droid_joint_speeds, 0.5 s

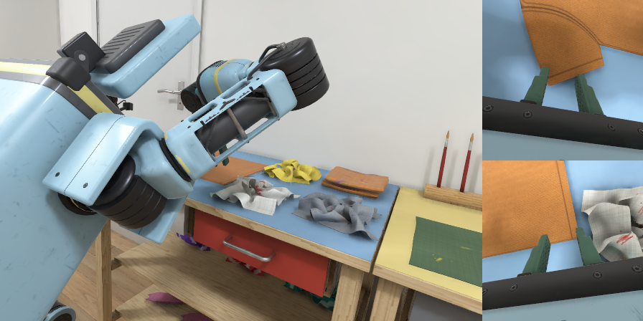R joints 0 143 65 124 95 -71 86, 521 -148 856, 50 -2 -87, -4 -100 0, 40. L joints 153 44 -85 140 85 -93 95, 450 149 824, 50 -2 -87, -3 -100 0, 40. Torso joints 158. Base. Camera -176 -615 1058, 85 47 -23, 50 -86 9

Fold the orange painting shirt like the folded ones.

[-0.34, 0.00, 0.07, 0.10, -0.35, -0.04, 0.23, 0.64, -0.08, -0.01, -0.08, 0.00, -0.14, 0.04, 0.01, 0.64, 0.001, 0.000, 0.000, 0.000]
